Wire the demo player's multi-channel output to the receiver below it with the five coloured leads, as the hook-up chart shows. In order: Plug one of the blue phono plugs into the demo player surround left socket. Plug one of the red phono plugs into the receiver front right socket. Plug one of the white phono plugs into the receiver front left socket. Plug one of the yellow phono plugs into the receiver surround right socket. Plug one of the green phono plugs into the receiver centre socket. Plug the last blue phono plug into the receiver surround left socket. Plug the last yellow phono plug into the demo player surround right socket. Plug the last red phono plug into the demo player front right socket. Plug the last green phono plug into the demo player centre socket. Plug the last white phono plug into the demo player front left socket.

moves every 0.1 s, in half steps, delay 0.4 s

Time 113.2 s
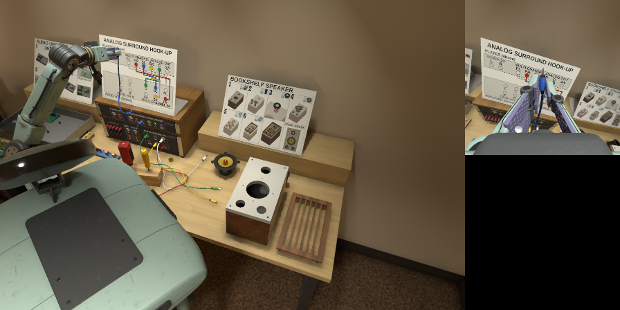C543 R391637539534535587593476473011e323684448

R610576456480506516500e561490527
R604588458475504515500
R591598464471504511500
R581608467467504510500
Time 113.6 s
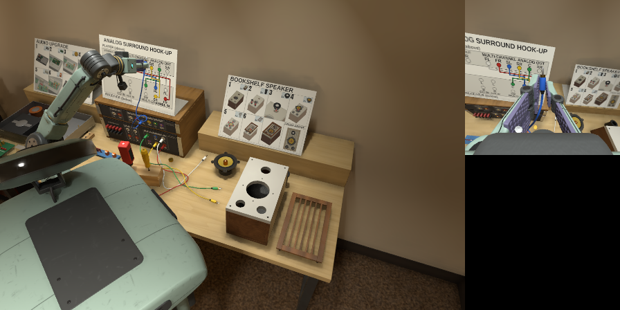C543 R418645529536544582593488466011e336684458

R568610474465502508500e549518527
R558604478466500506500e543520523
R540582483472498503500e530520519
R527556487480498502500
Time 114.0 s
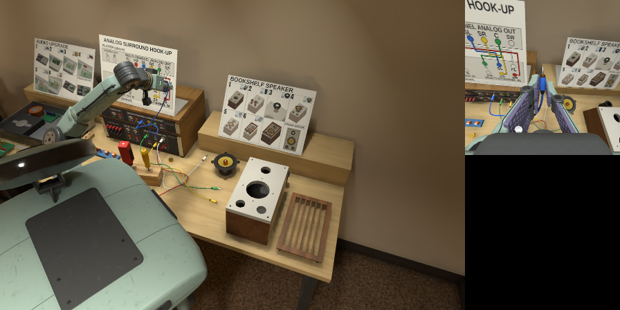C543 R439665521533562572593491465011e348683464

R511530495
R504510498496500500500
R500500500
hold
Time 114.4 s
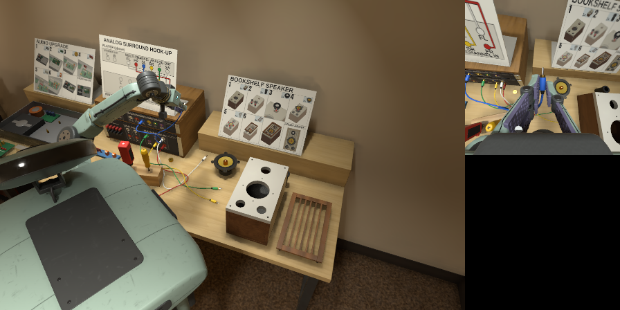C543 R450685517530577557594487468011e357688469

hold
hold
hold
hold
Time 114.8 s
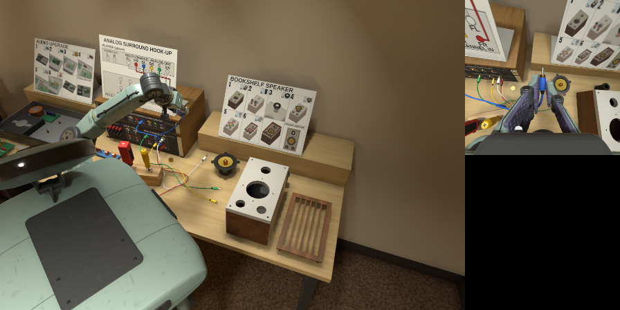C543 R451687517529579554594486469011e359689470

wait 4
R492522505496498502500
R485548512492496503500
R476580521487494506500
R469596526481494510500e481540510
R457604531479494512500e477542509
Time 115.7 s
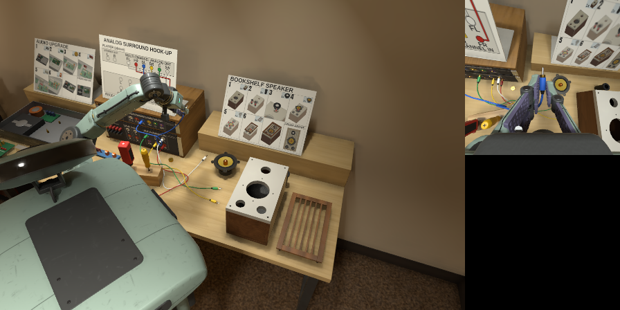C543 R451687517529579554594486469011e359689470

R446598536481494512500e475544507
R430586542483498512500e466542502
R420568545485504514500
R413550548487508513500
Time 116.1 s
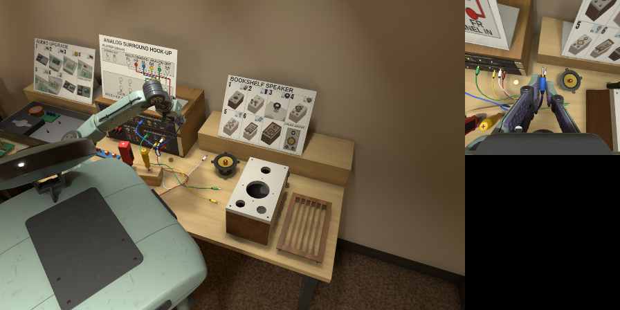C543 R445704521523586547596488474011e356696472

R407542549489510511500
R405534549491510509500
R406530545495510509500e462510486
R410528540499508506500
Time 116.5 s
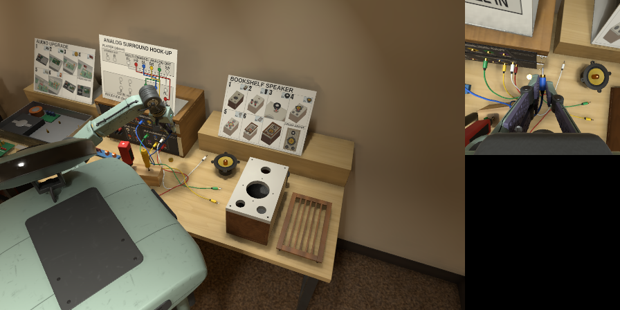C543 R430721530515592536597494475011e349704473

R415534536500508504500
R443552526
R470570515500502502500
R491574507e483540496
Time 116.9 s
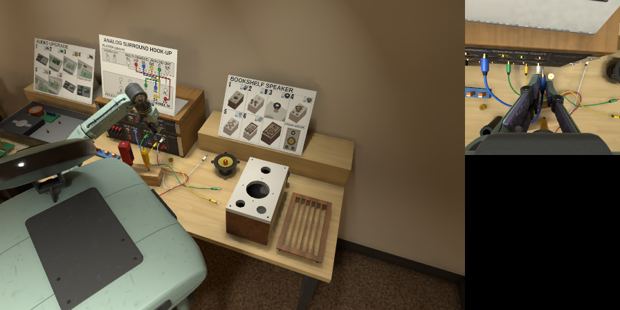C543 R410728539511595529595499468011e341709470

R498568504e485534494
R500556502
R502546502
R502522502
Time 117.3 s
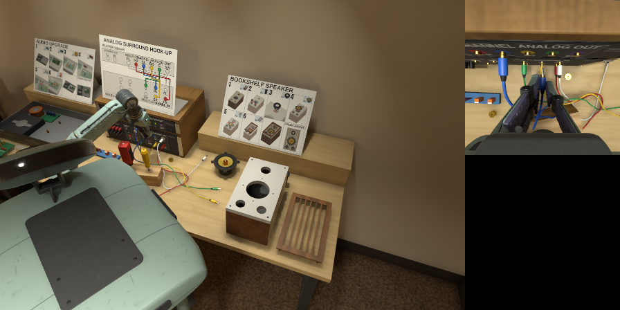C543 R400740544511595529594500465011e334716468

hold
hold
hold
R503500506
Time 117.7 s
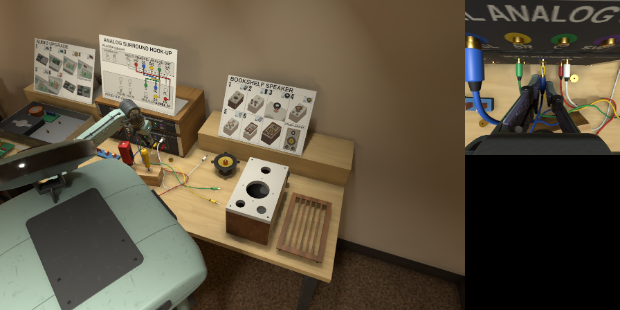C543 R400751545511595529594500465011e332722467

R505500511
R506502513
R505502511
R503500512
R503498512
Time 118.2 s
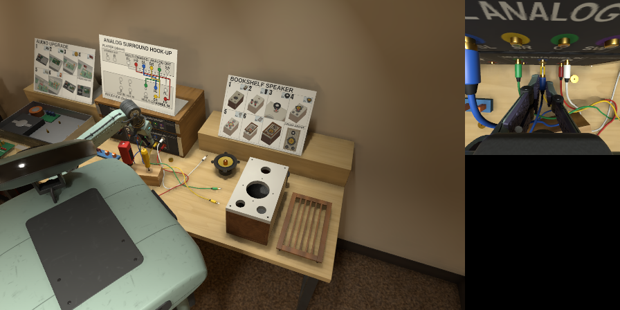C543 R400752545511595529594500465011e332723467

R503500508
R503500506502500500500
hold
hold
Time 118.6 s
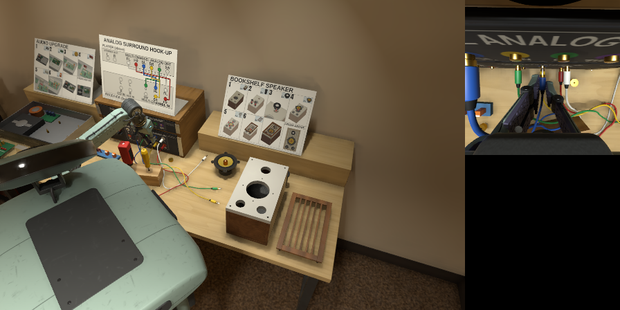C543 R401752548511595529594500465011e335723468

R503500510
R506500515
R506500517
R508502521
R508502519
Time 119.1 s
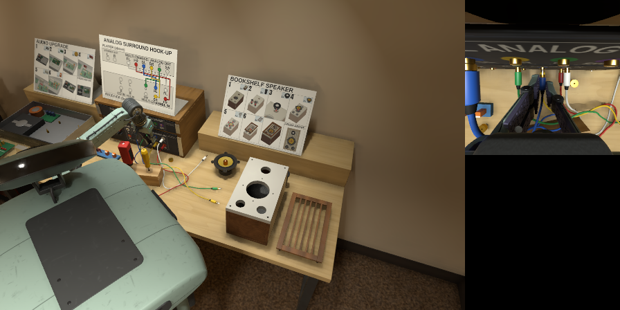C543 R401752548511595529594500465011e335723469

hold
hold
hold
R500502502
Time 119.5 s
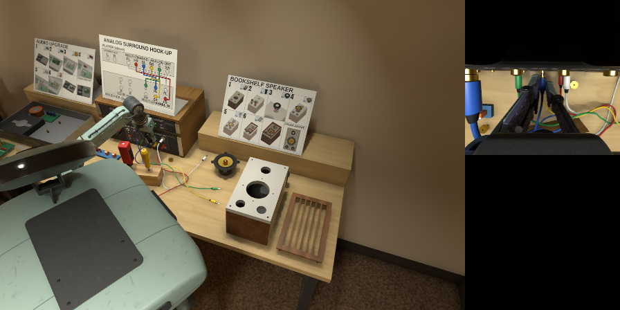C543 R402751550511596527594500465011e338722470

R498502498
R498500496
hold
R500500498
hold
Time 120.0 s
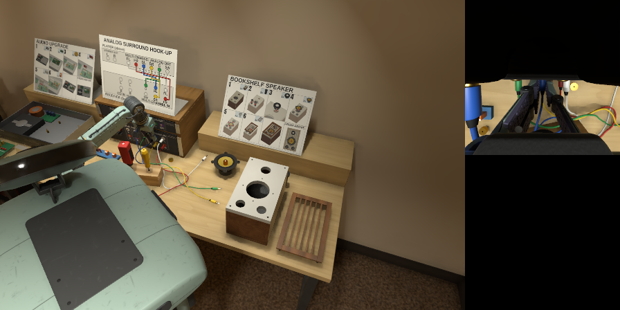C543 R402751551511595528594500465011e338722470

R500500498498500500511
hold
R500500500500500500500
R500500502
hold
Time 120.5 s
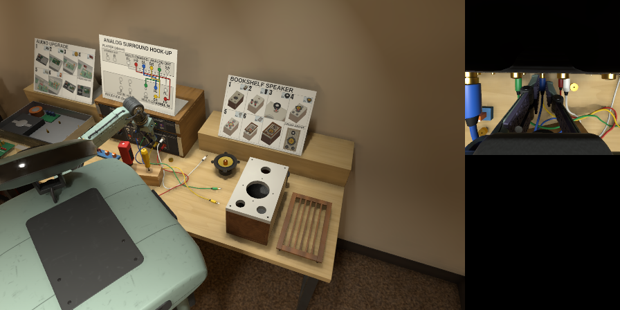C543 R402751551511595530594500465011e337722470

hold
hold
hold
hold
